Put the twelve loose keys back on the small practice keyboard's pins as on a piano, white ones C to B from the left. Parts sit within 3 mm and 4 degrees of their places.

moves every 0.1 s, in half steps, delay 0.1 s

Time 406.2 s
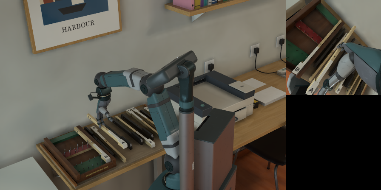C527 R439765686531580449458560568096t515464606i523630607m502631608e498686633

R418502452
R432506459
R445510468i488499499m513499500
R466514480
R483518490
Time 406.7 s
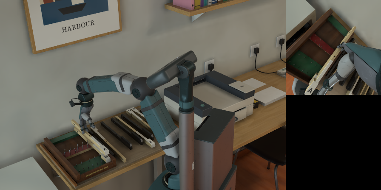C527 R420767675531580448459560568096t515464606i523630607m502630608e489690633

R496514498i487499500m514498500
hold
Rm515498500
Ri486498499
hold
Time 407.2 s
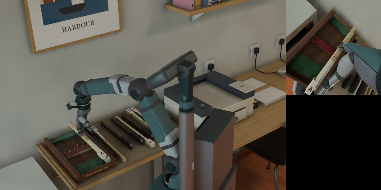C527 R418769674531580448459560568096t515464606i523630607m502631608e487691633

Ri485498499m516498500
hold
hold
R498502500i484498499m517497500
R496506502500502500500
